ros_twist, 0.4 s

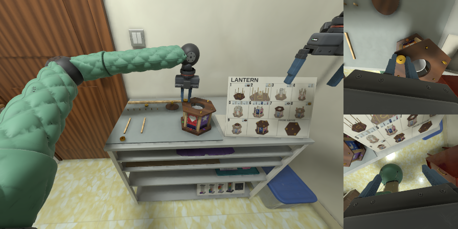R 561 -356 321, 0 0 -100, 0 -100 0, 110. L 689 28 155, 0 0 -100, 5 -100 0, 23. Base. Camera 147 12 446, 80 13 -59, 16 -99 0

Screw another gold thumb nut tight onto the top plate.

right_twist: {linear: {x: -0.001, y: 0.000, z: 0.000}, angular: {x: 0.00, y: 0.00, z: 0.00}}
right_gripper: {position: 0.110}
left_twist: {linear: {x: 0.001, y: 0.000, z: 0.003}, angular: {x: 0.00, y: 0.00, z: 0.00}}
left_gripper: {position: 0.042}
cmd_vel: {linear: {x: 0.000, y: 0.000}, angular: {z: 0.000}}
